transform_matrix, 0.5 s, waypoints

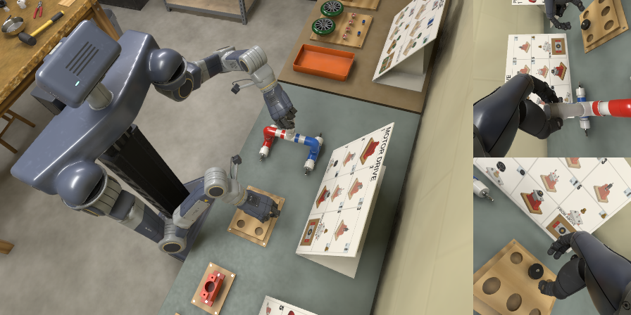R 464 -6 94, 0 -1 -100, 99 17 0, 50, tips 15 14 124, 24 79 125, 6 79 125, -10 41 66, -21 39 59. L 443 290 204, 40 26 -88, -53 85 2, 26, tips 14 -24 124, 23 -64 125, 7 -65 125, -10 -43 56, -22 -42 51. Base. Camera 677 -275 1072, -34 37 -87, 89 43 -16
right matrix: -0.169 0.986 0.000 0.464 0.986 0.169 -0.007 -0.006 -0.007 -0.001 -1.000 0.094; gripper: 0.050; thumb: 0.015 0.014 0.124; index: 0.024 0.079 0.125; middle: 0.006 0.079 0.125; ring: -0.010 0.041 0.066; little: -0.021 0.039 0.059
left matrix: -0.752 -0.527 0.396 0.443 -0.458 0.850 0.263 0.290 -0.475 0.016 -0.880 0.204; gripper: 0.026; thumb: 0.014 -0.024 0.124; index: 0.023 -0.064 0.125; middle: 0.007 -0.065 0.125; ring: -0.010 -0.043 0.056; little: -0.022 -0.042 0.051
base: 0.000 0.000 0.000

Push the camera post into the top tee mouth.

right matrix: -0.169 0.986 -0.001 0.465 0.986 0.169 -0.008 -0.006 -0.008 -0.002 -1.000 0.094; thumb: 0.016 0.013 0.124; middle: 0.007 0.080 0.125
left matrix: -0.757 -0.524 0.389 0.444 -0.454 0.851 0.264 0.291 -0.469 0.023 -0.883 0.209; gripper: 0.010; thumb: 0.016 -0.056 0.112; index: 0.021 -0.049 0.120; middle: 0.006 -0.047 0.117; ring: -0.011 -0.043 0.056; little: -0.021 -0.041 0.051
